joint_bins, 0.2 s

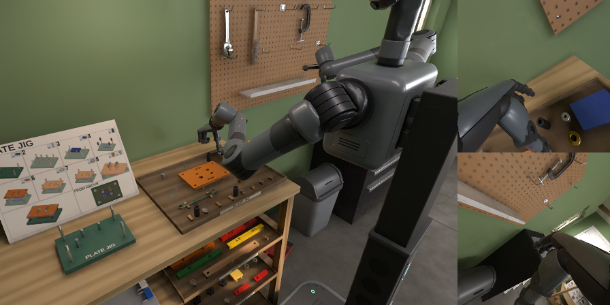R joints 47 105 -59 133 44 -98 105, 474 -470 306, -5 -36 -93, 49 -82 29, 96, tips 17 -13 122, 29 106 123, 6 107 125, -18 107 121. L joints 37 27 -45 83 15 -70 57, 670 115 82, -1 0 -100, -99 -11 1, 70, tips 17 12 122, 29 -105 124, 6 -44 78, -13 -40 67. Torso joints 789. Base. Camera -226 828 687, 64 -59 -49, -67 -74 1

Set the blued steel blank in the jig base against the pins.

128 128 128 128 128 128 128 255 128 128 128 128 128 128 128 128 128 128 128 128 128 128 128 128 128 128 128 188 128 128 128 128 128 128 128 128 128 128 128 128 128 128 128 128
